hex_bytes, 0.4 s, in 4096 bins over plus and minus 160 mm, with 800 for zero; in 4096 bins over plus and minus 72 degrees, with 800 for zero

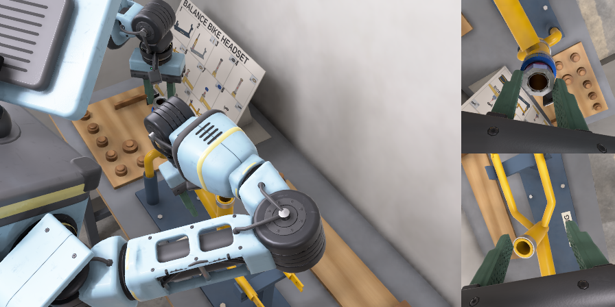R -22 941 764, 32 95 -6, -85 26 -46, 65. L -138 935 1051, 1 100 0, -98 1 18, 37. Base. Camera 1276, 2 73 69, 100 -2 0

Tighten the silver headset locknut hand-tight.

8008008008008008006948088088008007FE81387E800800800
